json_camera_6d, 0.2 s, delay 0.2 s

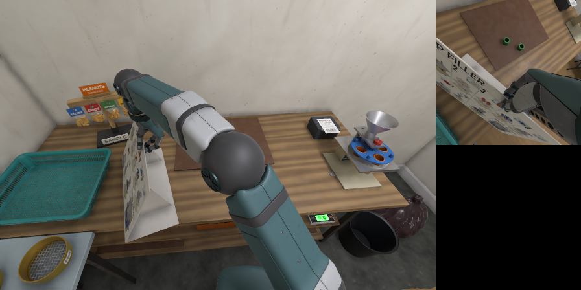R -258 6 653, -56 71 43, 75 22 62, 0, tips 15 39 125, 21 53 126, 4 54 126. Base. Camera 729, 0 -69 -72
{"arm": {"position": [-0.258, 0.006, 0.653], "rotation": [-0.347, -0.674, 0.652, 0.750, 0.218, 0.625], "gripper": 0.000, "thumb": [0.015, 0.039, 0.125], "index": [0.021, 0.053, 0.126], "middle": [0.004, 0.054, 0.126]}, "base": [0.000, 0.000, 0.000]}

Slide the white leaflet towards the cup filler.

{"arm": {"position": [-0.261, 0.005, 0.651], "rotation": [-0.348, -0.674, 0.652, 0.750, 0.218, 0.625], "gripper": 0.000, "thumb": [0.019, 0.074, 0.106], "index": [0.019, 0.030, 0.114], "middle": [0.005, 0.042, 0.120]}, "base": [0.000, 0.000, 0.000]}
